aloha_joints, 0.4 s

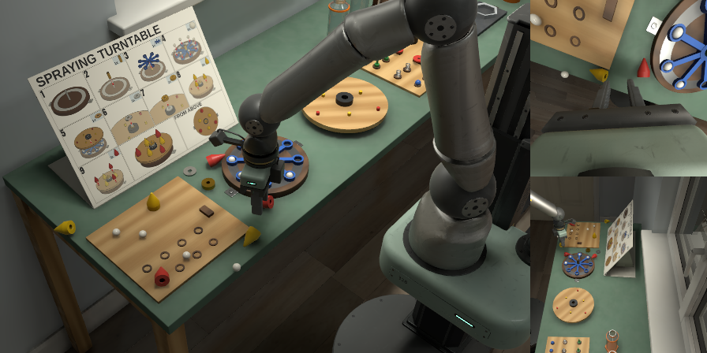R joints 36 12 -22 128 7 41 0, 250 -313 71, 0 0 -100, -89 -46 0, 31. Torso joints 356. Camera 882 282 978, -53 -49 -69, -68 73 1
[0.622, 0.215, -0.391, 2.228, 0.119, 0.717, 0.003, 0.28, 0.356]

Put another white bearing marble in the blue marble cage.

[0.473, 0.302, -0.324, 2.105, 0.136, 0.754, 0.214, 0.28, 0.356]
